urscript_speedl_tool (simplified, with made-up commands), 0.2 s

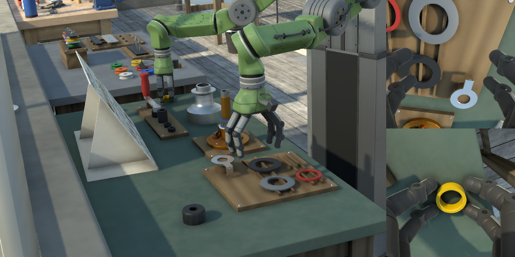R -145 671 2202, 0 100 0, 0 0 100, 30, tips 18 -23 147, 18 23 147, -18 23 147, -18 -23 147. L 108 576 1431, 0 100 0, -89 0 -45, 87, tips 19 52 146, 18 -52 147, -18 -52 147, -18 51 147. Base. Camera 686, -3 34 94, 100 7 0

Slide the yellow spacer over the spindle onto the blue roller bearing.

right: speedl(in_tool([0.000, 0.000, 0.000, 0.00, 0.00, 0.00]), a=5)
right: rq_move(216)
right: set_thumb([0.000, 0.022, 0.000])
right: set_index([0.000, -0.019, 0.000])
right: set_middle([0.000, -0.018, 0.000])
right: set_ring([0.000, 0.019, 0.000])
left: speedl(in_tool([0.000, 0.000, 0.000, 0.00, 0.00, 0.00]), a=5)
left: rq_move(78)
left: set_thumb([0.000, 0.000, 0.000])
left: set_index([0.000, 0.000, 0.000])
left: set_middle([0.000, 0.000, 0.000])
left: set_ring([0.000, 0.000, 0.000])
set_base([0.000, 0.000, 0.00])
